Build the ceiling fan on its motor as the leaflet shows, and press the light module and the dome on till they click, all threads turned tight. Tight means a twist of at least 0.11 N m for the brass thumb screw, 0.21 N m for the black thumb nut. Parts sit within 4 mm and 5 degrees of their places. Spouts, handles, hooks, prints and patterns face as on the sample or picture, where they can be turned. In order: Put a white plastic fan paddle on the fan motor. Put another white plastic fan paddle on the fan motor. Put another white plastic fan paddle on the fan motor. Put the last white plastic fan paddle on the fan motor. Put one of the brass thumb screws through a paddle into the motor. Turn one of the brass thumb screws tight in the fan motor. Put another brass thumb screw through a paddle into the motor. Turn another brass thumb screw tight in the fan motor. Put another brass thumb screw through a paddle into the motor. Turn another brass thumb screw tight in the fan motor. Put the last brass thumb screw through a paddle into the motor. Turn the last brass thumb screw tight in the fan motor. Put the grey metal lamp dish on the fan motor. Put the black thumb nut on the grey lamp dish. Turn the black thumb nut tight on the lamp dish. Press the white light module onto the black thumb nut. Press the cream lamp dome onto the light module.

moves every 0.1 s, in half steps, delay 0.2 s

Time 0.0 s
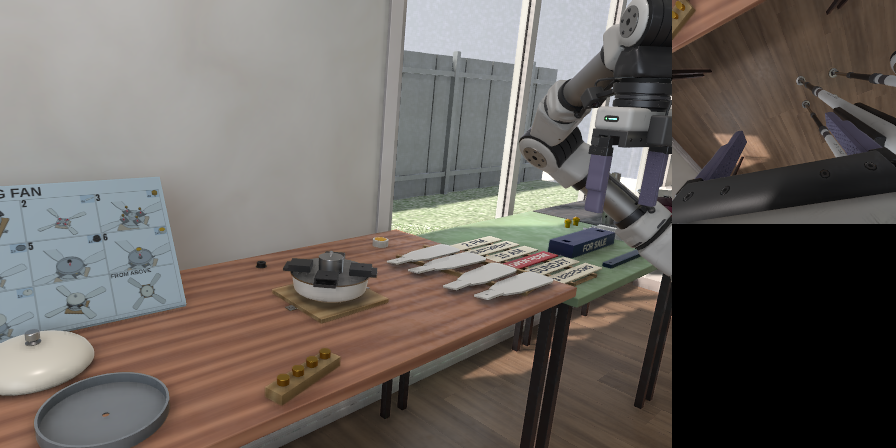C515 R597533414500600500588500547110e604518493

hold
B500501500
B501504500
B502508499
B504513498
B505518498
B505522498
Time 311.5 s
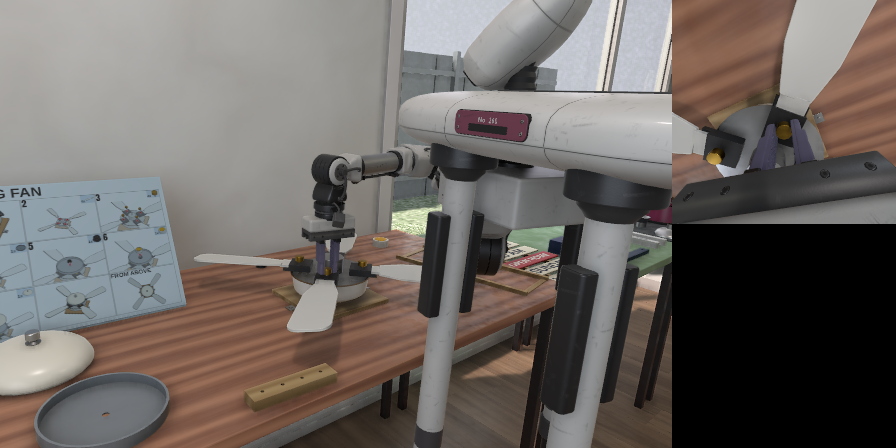C515 R498598517500600499407500464020e570540571

R498500500500520500500
R500500500500456500500
R500500500500406500500
R500502500500382500500
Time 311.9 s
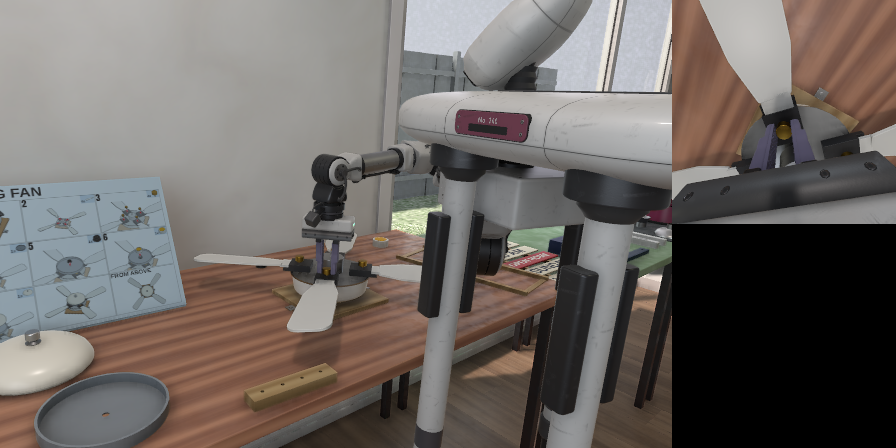C515 R498598517500600500402500518020e571537570

R500500502500376500500e481562517
R500500500500376500500
R500500500500378500500
R500500500500378500500e494518504
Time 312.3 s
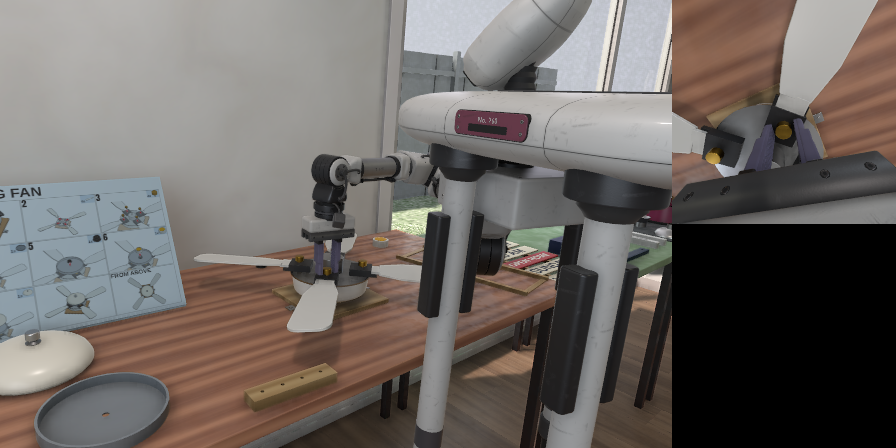C515 R498598517500600500417500444028e568548573

R500500500500378500500e498502500
R500500500500378500500e500494498
R500502500500378500500e498504500
R500500500500378500500e500498500
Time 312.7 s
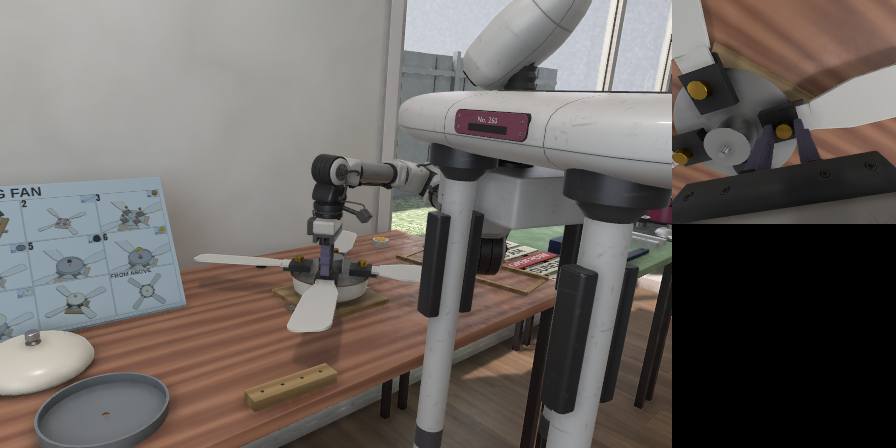C515 R498598517500600500493500400028e566554574

R500500500500378500500e498502500
R500500500500378500500e500500500
R500500500500376500500e502494498
R500500500500376500500e502498500
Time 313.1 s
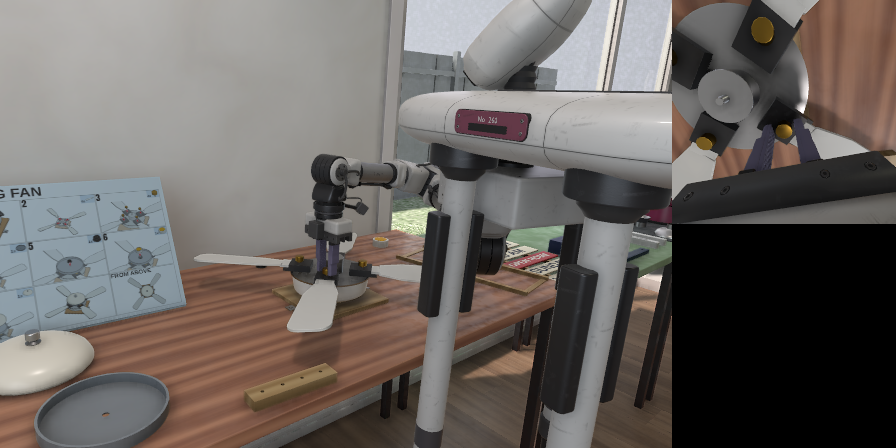C515 R498598517500600500573500432028e566554574

R500500500500378500500e500500500
R500500500500378500500e498504500
R500500500500378500500e502498500
R500500500500378500500e500502500
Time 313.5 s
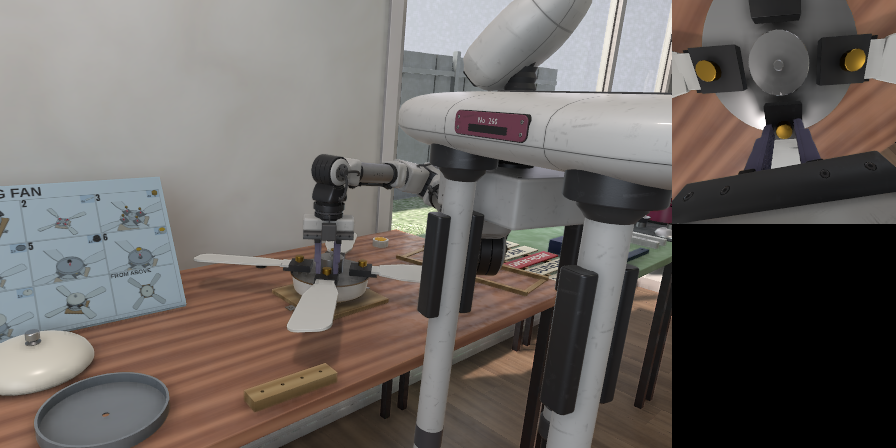C515 R498598517500600500599500515028e566553574

R500500500500378500500e500500500
R500500500500378500500e498504500
R500500500500386500500e498504500
R500500500500426500500
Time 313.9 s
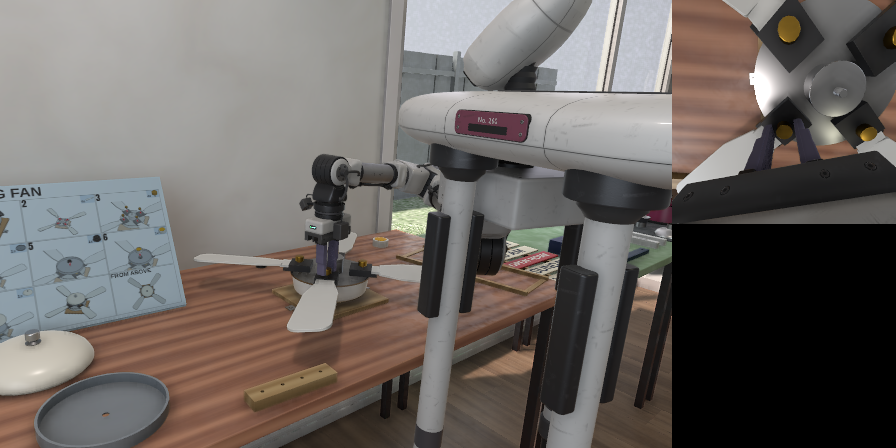C515 R498598517499600500550500587028e566554574

hold
R500500500502496500500
hold
R500500500500500500483
